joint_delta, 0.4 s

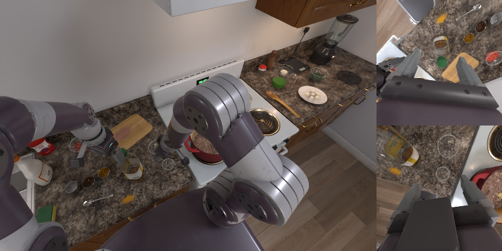R joints -13 -15 60 113 -35 -3 20, 369 -110 1156, 39 12 -91, 46 -89 8, 94. L joints -19 16 1 119 0 44 -30, 378 79 1260, 0 0 -100, 75 66 0, 83. Torso joints 936. Camera 6 -35 1804, 53 -28 -80, -47 -88 0

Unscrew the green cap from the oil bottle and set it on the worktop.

R530657592387457235329500 L490563484440500514208495 T497
